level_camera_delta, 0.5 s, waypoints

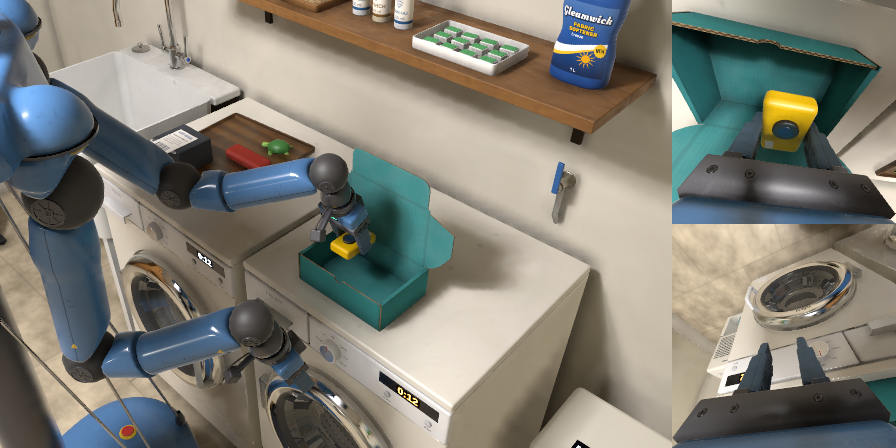R -64 1031 849, 32 91 24, -60 0 80, 36. L 44 924 1136, 24 94 25, -73 0 69, 56. Base. Camera 1887, 0 61 79, 100 -1 0

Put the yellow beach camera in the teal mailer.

R500500500500500500500 L496560507500501500494 B500500500
